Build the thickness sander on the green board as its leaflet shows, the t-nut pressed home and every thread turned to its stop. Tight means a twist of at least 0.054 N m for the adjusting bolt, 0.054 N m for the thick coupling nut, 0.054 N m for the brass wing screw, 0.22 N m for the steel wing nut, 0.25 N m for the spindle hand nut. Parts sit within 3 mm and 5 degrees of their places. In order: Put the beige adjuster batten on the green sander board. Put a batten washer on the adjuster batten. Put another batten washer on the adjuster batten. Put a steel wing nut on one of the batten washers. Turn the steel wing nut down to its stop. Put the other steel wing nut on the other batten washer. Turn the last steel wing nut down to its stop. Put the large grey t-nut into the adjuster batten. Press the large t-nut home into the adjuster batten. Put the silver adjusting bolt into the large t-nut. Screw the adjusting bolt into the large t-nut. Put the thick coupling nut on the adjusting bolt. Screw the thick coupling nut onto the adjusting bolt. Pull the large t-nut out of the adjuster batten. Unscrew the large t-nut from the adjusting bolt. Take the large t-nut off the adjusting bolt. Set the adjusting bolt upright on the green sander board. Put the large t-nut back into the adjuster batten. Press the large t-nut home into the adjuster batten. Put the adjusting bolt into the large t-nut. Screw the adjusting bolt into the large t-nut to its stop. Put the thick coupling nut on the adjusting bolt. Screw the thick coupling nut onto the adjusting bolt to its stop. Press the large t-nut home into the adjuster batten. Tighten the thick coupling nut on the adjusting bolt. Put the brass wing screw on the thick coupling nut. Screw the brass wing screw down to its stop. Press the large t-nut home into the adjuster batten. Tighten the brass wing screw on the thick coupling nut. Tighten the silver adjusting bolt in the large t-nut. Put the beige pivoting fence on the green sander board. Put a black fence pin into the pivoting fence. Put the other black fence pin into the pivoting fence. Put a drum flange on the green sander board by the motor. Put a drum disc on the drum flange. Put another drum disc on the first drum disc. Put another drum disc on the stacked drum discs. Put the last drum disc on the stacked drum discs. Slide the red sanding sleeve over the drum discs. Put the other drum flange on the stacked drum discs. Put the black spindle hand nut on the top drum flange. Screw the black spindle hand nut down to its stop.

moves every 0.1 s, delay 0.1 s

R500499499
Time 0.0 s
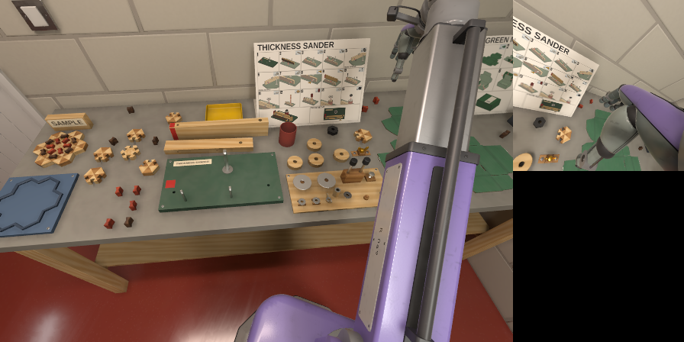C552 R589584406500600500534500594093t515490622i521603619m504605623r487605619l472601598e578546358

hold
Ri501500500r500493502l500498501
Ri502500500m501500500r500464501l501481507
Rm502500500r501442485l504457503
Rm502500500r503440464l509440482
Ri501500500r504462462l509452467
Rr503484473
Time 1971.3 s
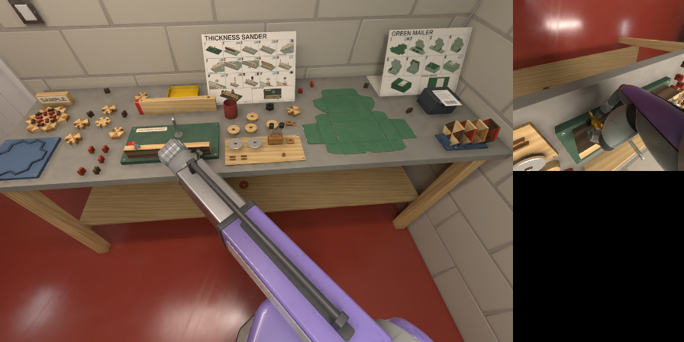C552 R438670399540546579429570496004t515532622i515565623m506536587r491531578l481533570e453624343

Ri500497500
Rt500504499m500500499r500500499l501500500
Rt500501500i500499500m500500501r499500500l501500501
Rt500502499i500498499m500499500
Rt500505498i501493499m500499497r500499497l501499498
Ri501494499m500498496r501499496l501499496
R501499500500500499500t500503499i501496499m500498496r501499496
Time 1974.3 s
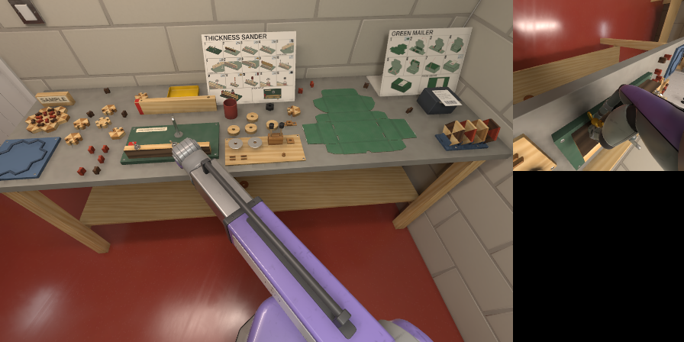C552 R438669399529554579416554494000t515534622i516562622m507534581r492530573l482531565e461623343

R502499500499500511500t500501500r500501501
R502499500499500512500i500499500m500501502r500501501l501501502
R502499500499500510500
R502499500500500508500
R502499499500500505500
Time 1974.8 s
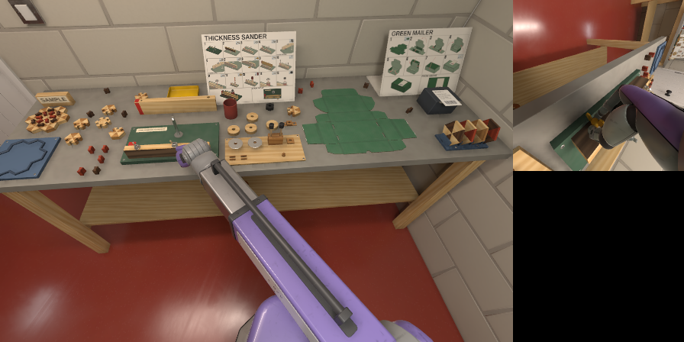C552 R438670399520559578408540494000t515534622i516562622m506535584r492531576l482532568e467624344

R501499499m500500501
hold
hold
hold
R502499500500500505500
R502499500500500509500l500500501
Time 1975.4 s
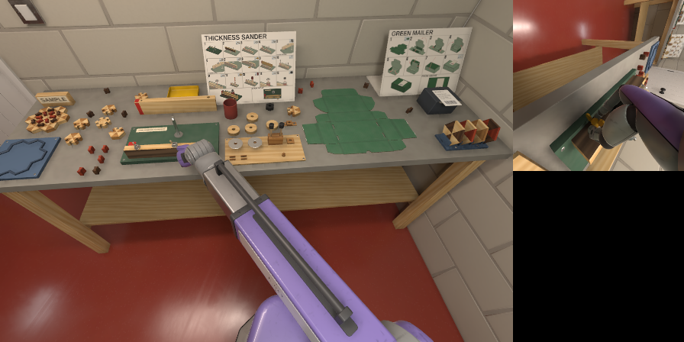C552 R438670399518560578407536494000t515534622i516562622m506535585r492531576l482532568e469625343

R503498500499500511500
R502498500499500511500
R502499499499499510500
R502499500500500508500
R501499500500500505500
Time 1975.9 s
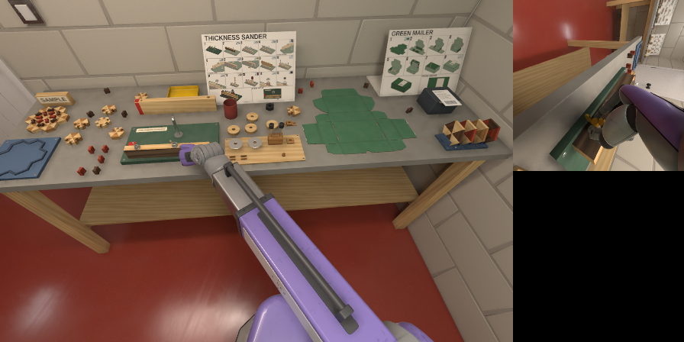C552 R439669399507563577402520493000t515534622i516563622m506535585r492531576l482531569e475627343

hold
hold
hold
hold
R502499499500500505500
R502499499500500509500
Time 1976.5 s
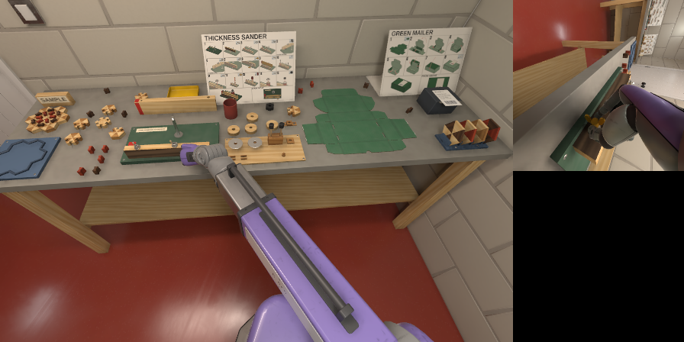C552 R438669399505563577401515493000t515534622i516563622m506535585r492531576l482531569e477628343

R503499500499500511500
R502499500499500511500
R502499500500500510500
R502499500500499508500
hold
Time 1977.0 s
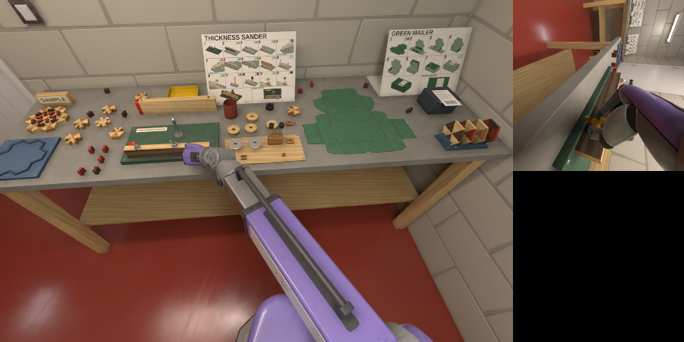C552 R439669399494564577400499493000t515534622i516562622m506535585r492531576l482531569e482632343

R501499500500500502500
hold
hold
hold
R500499499500500496500t500501500i500499500
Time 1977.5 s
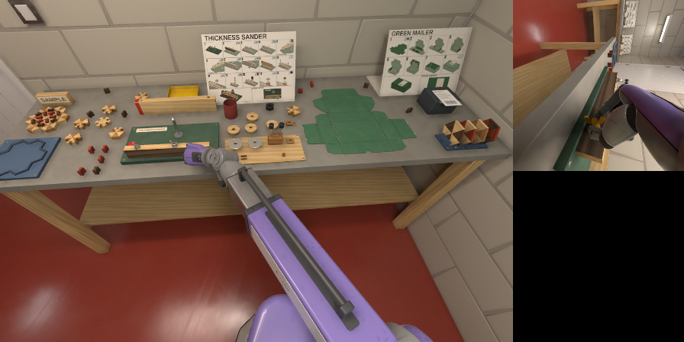C552 R439669399491564577400494493000t515534622i516562622m506535585r492531576l482531569e484633343

R500499499500500493500t500499500i500499500
R500499500500500493500i500501500
R500499500501500495500t500499500
R500499499501500497500t500499500i500502500
R500499499500500498500t500498500
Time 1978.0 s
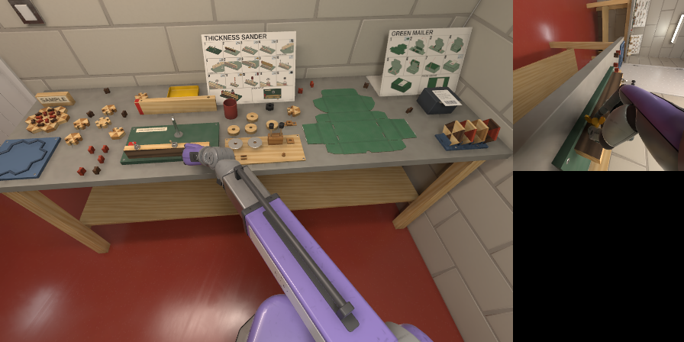C552 R439669399497564577400504493001t515533622i516563622m506535585r492531576l482531569e481631343

Rt500494500i499505501r500500501
R501499499500500498500m500501501
R499499499501500487500l500501502
R497499499502500475500m500501501
R496499500502500467500r500500501
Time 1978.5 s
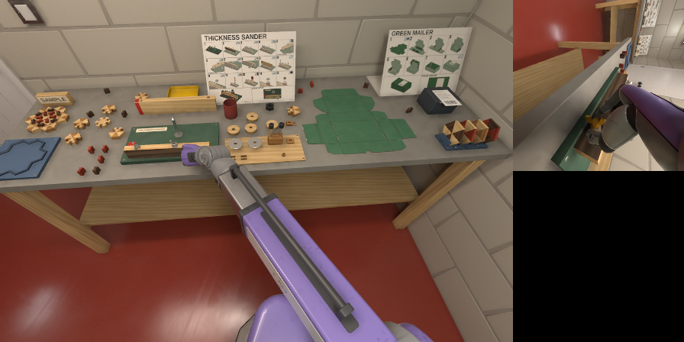C552 R438670399504563577402516493010t515527622i515569623m506536586r492531577l482532570e478629343

R497500499502501466500i500499500m500500501
R498499499502501469500
R499499499502501474500
R500498500502501484500
R500499500
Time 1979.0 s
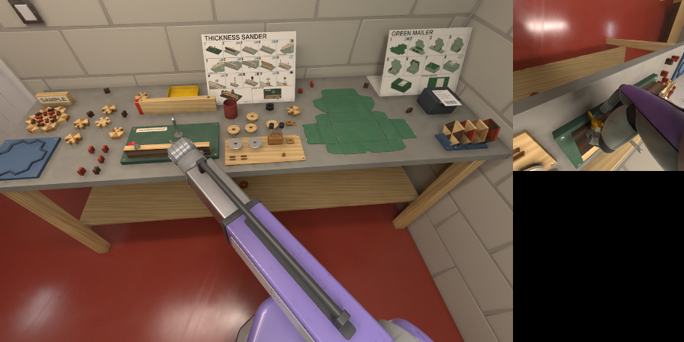C552 R438670399534551579422562494010t515527622i515568623m506536587r492531578l482532570e459623344

R500499499
hold
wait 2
Rt500505500i500495500
Rt500506499i501494499
Rt500506499
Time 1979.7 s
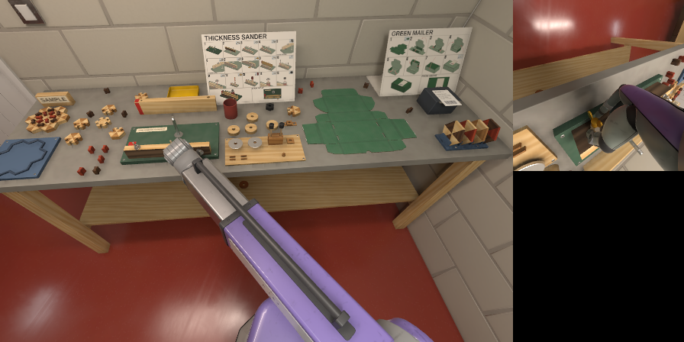C552 R438669399536549579423564495009t515528622i515567623m506536587r492531578l482532570e456623343

Rt500505500
Rt500504500i499505501
Rt500504500i499506501
Rt500501499i499503500
Rt501505498i501496499m500499498r500500498l501500499
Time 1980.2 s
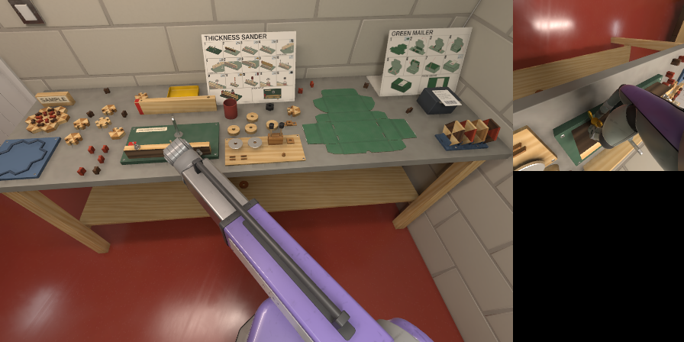C552 R438669399536549579423564495002t515535622i515567623m506536587r492531578l482532570e456623343

Rt501509496i501490498m500498496r500499496l501499496
Ri501492499m500498496r500499496l502499496
Rm500498496r500499496l502499496
Rm500498496r500499496l502500496
Rt501510497i501493498m500499496r500499496l501499496
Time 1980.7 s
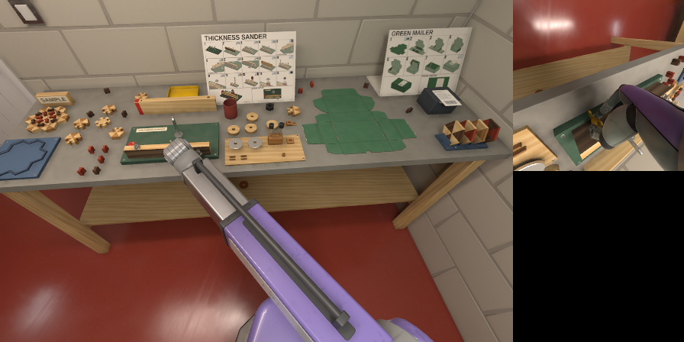C552 R438669399536549579423564495000t515536621i516563622m506534582r492530574l483531565e456623343

Rt501511497i501492498m501499496r500499496l501499496
Rm501499496r500499496l500499496
Rm500499496r500499496
Rt501511496m500499496r500499496l500500498
R501499500499500502500m500499496r500499496l500501498
R501499500499500506500
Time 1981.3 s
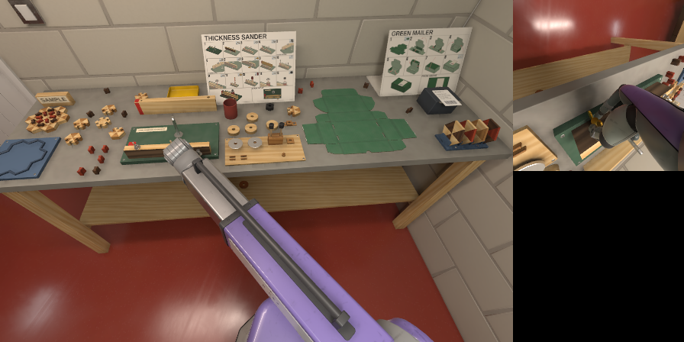C552 R438669399536549579423564495000t515536622i516563622m507532575r492528568l483530559e456623343

R502499499499500510500m500500497r500500497
R502499499500500511500
R502499500500500511500
R502499500499499509500t503511496m500501498r499501498
R501498500499499507500
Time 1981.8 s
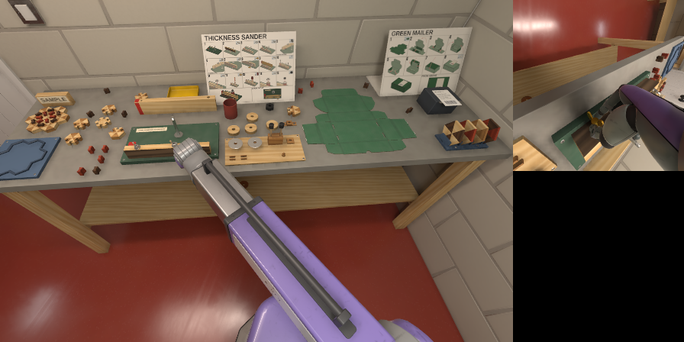C552 R438669399528555579414550495000t514537621i516563622m507532571r492528565l483531557e462623343

R501499500
hold
hold
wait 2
R501499500500500504500
R501499500500500509500
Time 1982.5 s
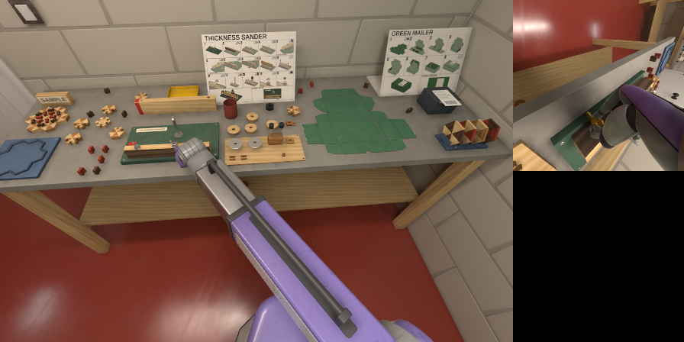C552 R438669399524557578412546494000t514537621i516563622m507533570r492529565l483531557e464624344

R502499500499500511500
R502499500499500511500
R502500500499500510500
R502500500500500509500
hold
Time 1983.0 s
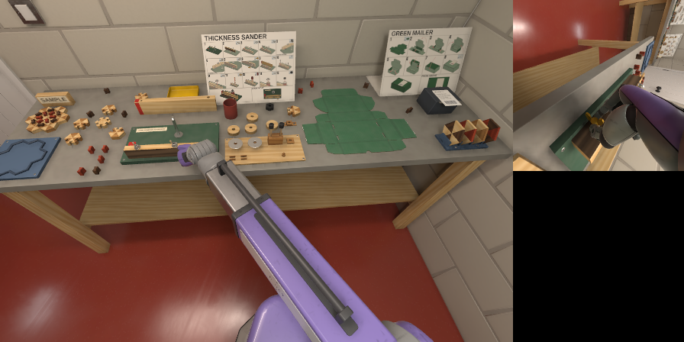C552 R439669399514561578405530494000t514537621i516563622m507533570r492529565l483531557e471625343

hold
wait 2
Rt505510497r500500498l501500500
hold
hold
R501500500499500505500
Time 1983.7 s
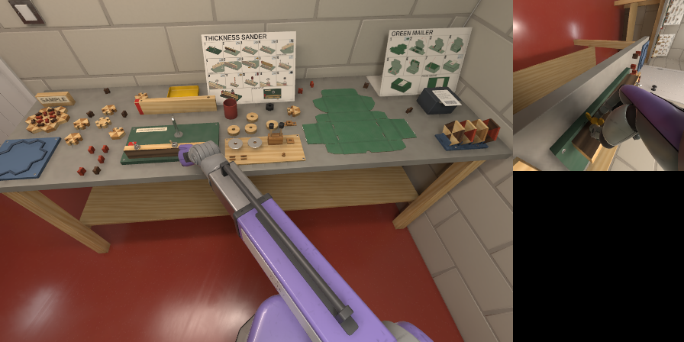C552 R439669399512562578404527494000t514537621i516563622m507533570r492529564l483531556e472626343

R501499500499500509500
R502499500499500511500
R502498499500500511500
R502499499500499510500
R502499499500499508500
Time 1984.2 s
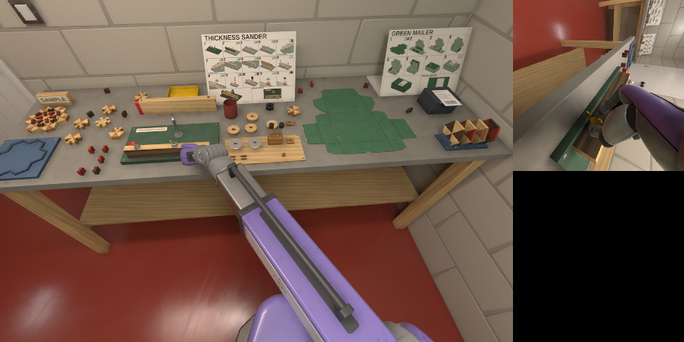C552 R439669399503564577401513494000t516538622i516563622m507533570r492529564l483531556e477628343

R502499499500500505500
hold
hold
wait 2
R500499499500500498500t500505498i500496499r500500499
R500499499500500495500t500499500i500499500r500500501
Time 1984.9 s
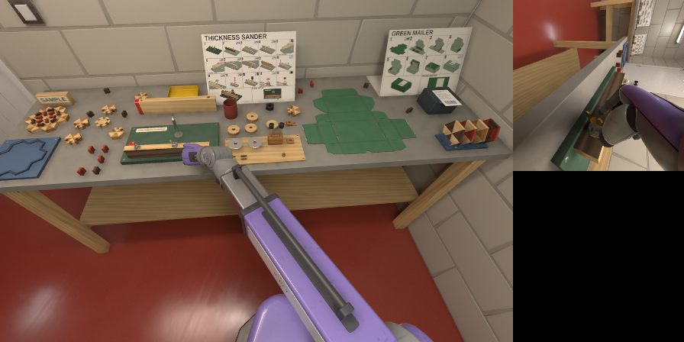C552 R439669399499564577400507493000t516538622i516563622m507533570r492529564l483531556e480630343

Ri500501500r499500500
Rr500500499
Rt500499500i500501500r500500499
Ri500501500
Rt500495500i500505500m500500501r500500501l500500501
Rt500491500i500507500m500502505r499501506l500500502
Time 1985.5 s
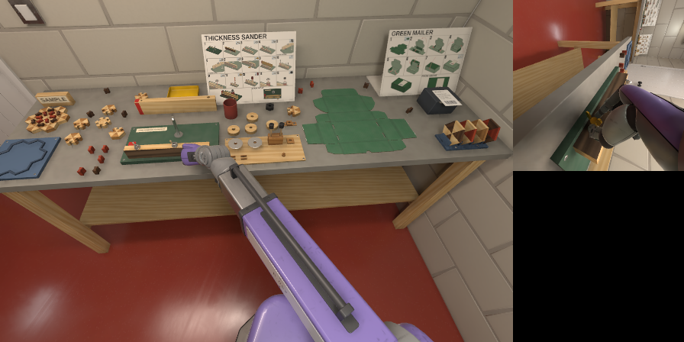C552 R439669399502564577401511493000t516536622i516565622m507533570r492528565l483531556e478629343

Rt499490500i499507500m499501510l499500508
R501499499500500499500m499502512l500499508
Rr500502507l499501509
Ri500499500m500502504r500502506
Rm500501503r500501503l500502505
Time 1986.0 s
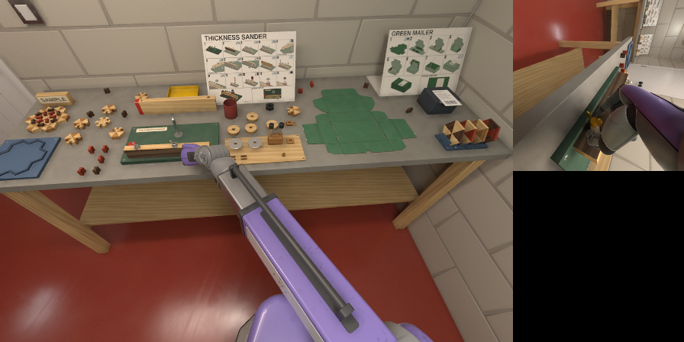C552 R439669399502564577401512493013t515525622i515573622m506535582r491530573l482530564e478628343

Ri500497500m500501503r500501502
Rl500501502
R501499498m500501502r500500501
R501498494l500500502
R501495487
R502492480
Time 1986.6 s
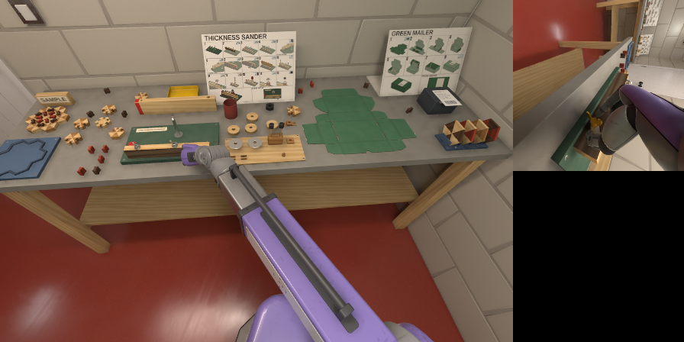C552 R439669398503564577401512493013t515525622i515570622m506536586r492531578l482532570e478628342

R500491478497502503500
R496493481491506508500
R493497486482511513500
R493501489474517518500
R493503492470521520500
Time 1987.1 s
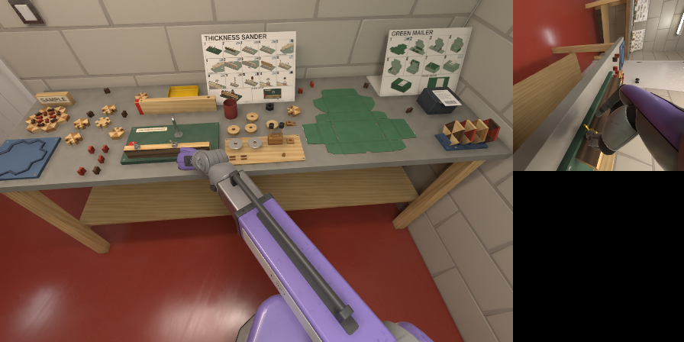C552 R437667389502573569400502500013t515525622i515570622m506536586r492531578l482532571e478625336

R492503493468524521500
R491501493467524520500
R490499494466524519500
R489498495466525518500
R489496496467525517500
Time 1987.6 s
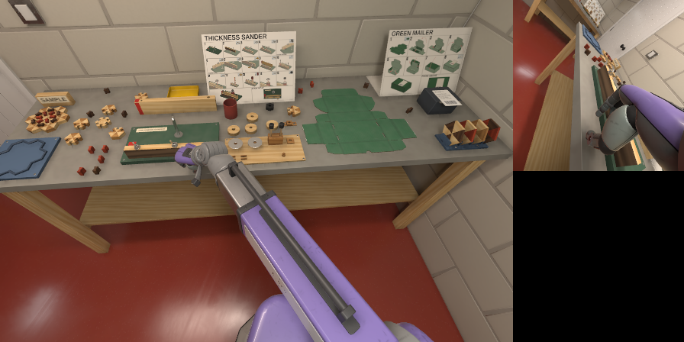C552 R432669383490597521413481545013t515525622i515570622m506536586r492531578l482532571e477623342

R489494497467525517500
R489492498466525516500
R488491500465526515500
R489491501466526513500
R489490503465527512500
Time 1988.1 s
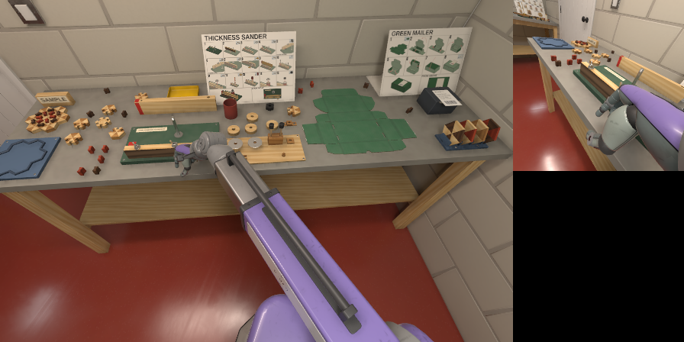C552 R425666381461589475446500584013t515525622i515570622m506536586r492531578l482532571e476622350

R490490504465526511500
R490490505465526510500
R491490506465526509500
R492490508465526507500
R493491509464526506500
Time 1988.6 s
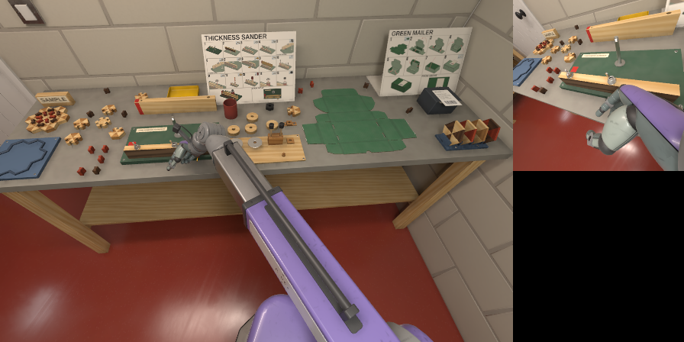C552 R418660382430555455483547586013t515525622i515570622m506536586r492531578l482532571e474621358

R494491509463527505500
R495492509464527504500
R495493510464526503500
R496494510463525502500
R497495510463525501500
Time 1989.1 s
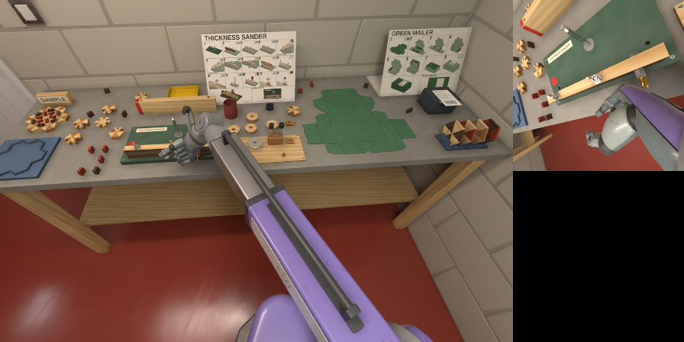C552 R414656387408523469508590543013t515525622i515570622m506536586r492531578l482532571e472620366

R499496509463525499500
R500498508463525497500
R500498507462524496500
R501499506462524495500
R502500505462524494500
